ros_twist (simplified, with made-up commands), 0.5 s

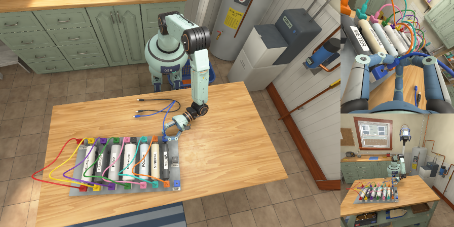R 616 -145 114, 43 -88 -18, -85 -46 23, 9, tips 0 -16 134, 8 9 132, -6 9 131. Base. Camera 884 -197 937, -42 12 -90, 19 98 4

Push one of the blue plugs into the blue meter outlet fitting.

twist: {linear: {x: 0.002, y: -0.002, z: -0.003}, angular: {x: 0.00, y: 0.00, z: 0.00}}
gripper: {position: 0.000}
thumb: {thumb_x: 0.000, thumb_y: 0.000, thumb_z: 0.000}
index: {index_x: 0.000, index_y: 0.000, index_z: 0.000}
middle: {middle_x: 0.000, middle_y: 0.000, middle_z: 0.000}
cmd_vel: {linear: {x: 0.000, y: 0.000}, angular: {z: 0.000}}
